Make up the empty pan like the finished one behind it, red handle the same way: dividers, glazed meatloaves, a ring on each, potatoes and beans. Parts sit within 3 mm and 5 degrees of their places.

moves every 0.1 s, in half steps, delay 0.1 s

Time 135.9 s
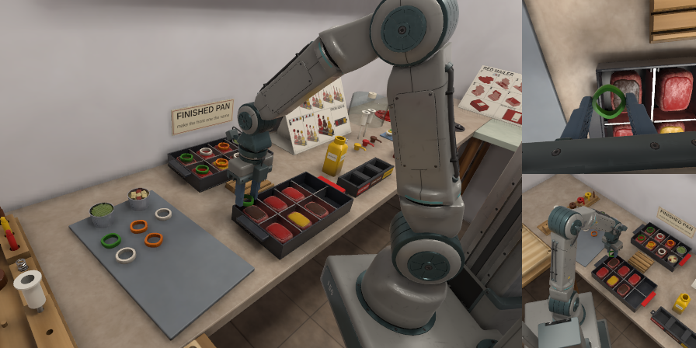C532 R506624416500600500572501570041e553506372

R526518507
hold
R502500500
R500500500
R500502500
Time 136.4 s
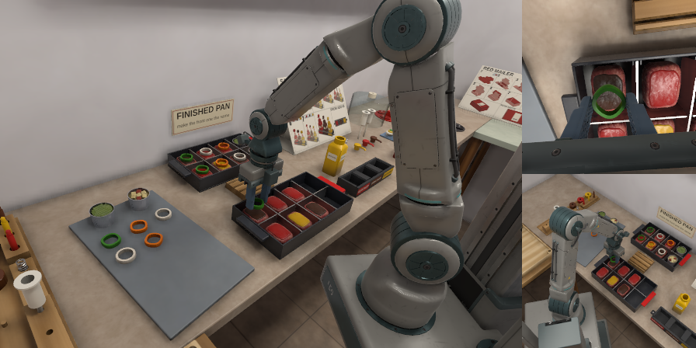C532 R511627418500600500573500568041e554506373

R502516498
R504528496
R502530498
R500522500
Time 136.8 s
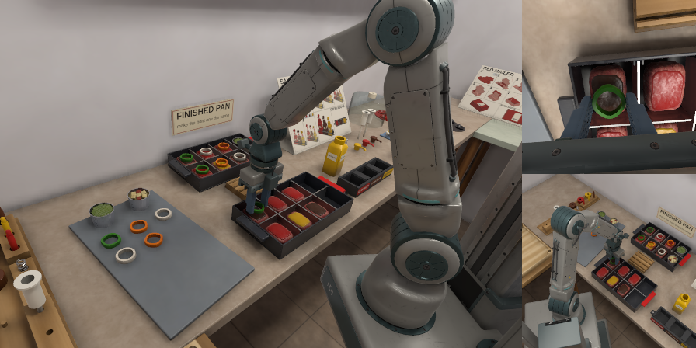C532 R512631417501600500573500568041e552507374

R500512500
hold
hold
hold
R500500500500500500509
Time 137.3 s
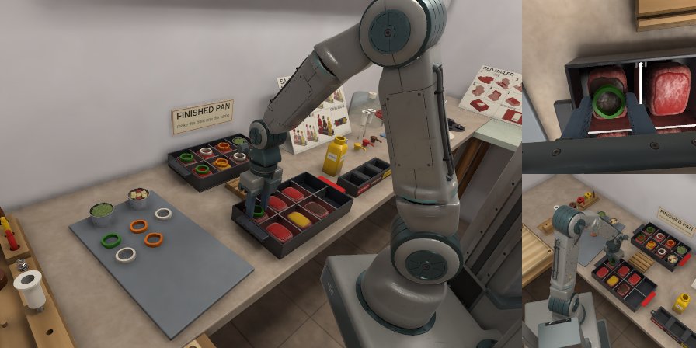C532 R512633417501600500573500568041e550508375

hold
hold
hold
R500488500
R500470500
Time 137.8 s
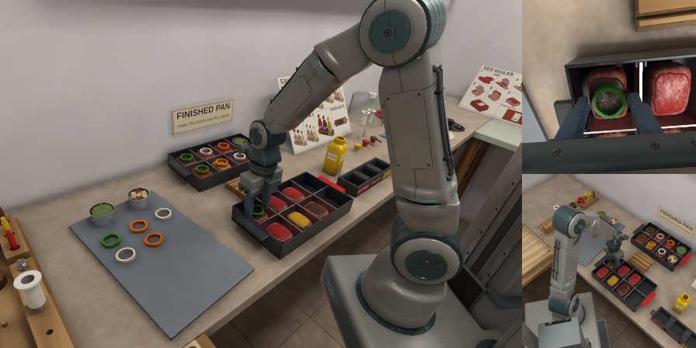C532 R512633417501600500573500568050e550508375

R482452499500500500507
R448442498
R416452496
R396472495
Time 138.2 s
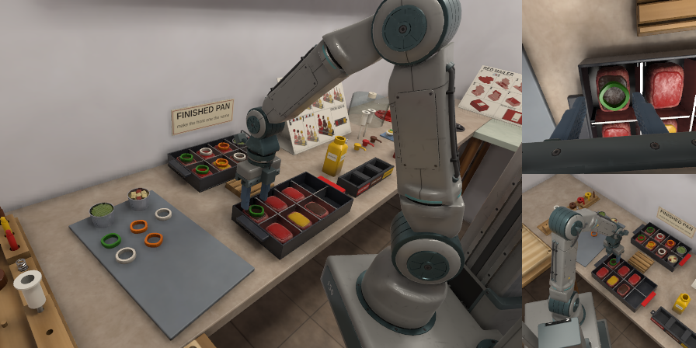C532 R507625417500600500573500568057e553506372

R388490495
R384498495
R384500495
R384502495
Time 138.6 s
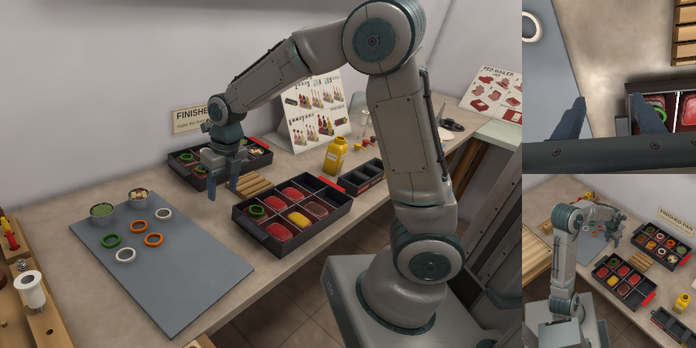C532 R485621416501600500573499568057e541511373

R386504495
R386508495
R398516493
R422526496
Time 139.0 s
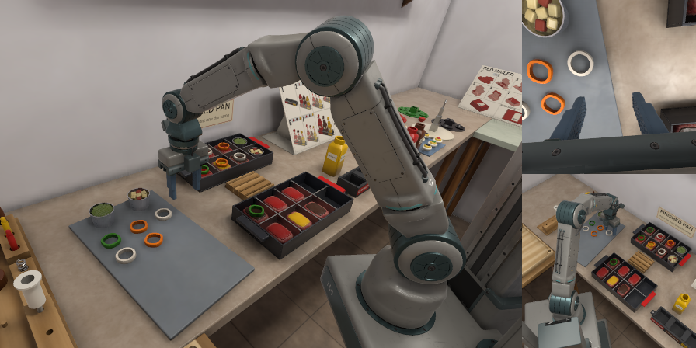C532 R461622415501600500573499568057e526522374

R454526498
R482514501
hold
hold
